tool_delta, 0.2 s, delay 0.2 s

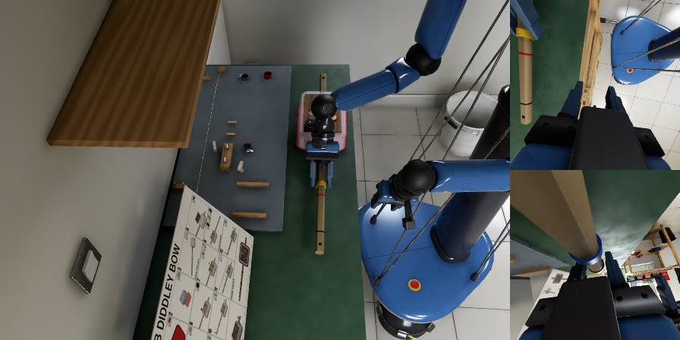R 115 1092 753, -7 75 -66, 99 0 -10, 38. L 276 1051 644, -14 95 28, 98 17 -9, 44. Base. Camera 1142, -6 80 59, 100 8 0

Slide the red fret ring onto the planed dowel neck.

R474498460501503499500 B500500500
